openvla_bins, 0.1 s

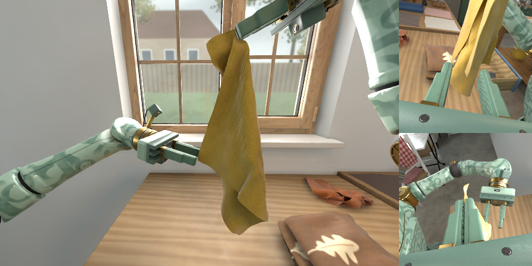R 72 -166 213, -89 46 8, -5 -26 96, 1. L -12 55 319, 93 25 -26, -32 24 -92, 35. Base. Head 3 14. Camera 1178, 0 -97 -25

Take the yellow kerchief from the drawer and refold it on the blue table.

128 128 128 128 128 128 0 131 129 127 128 128 128 80 128 128 128 128 128
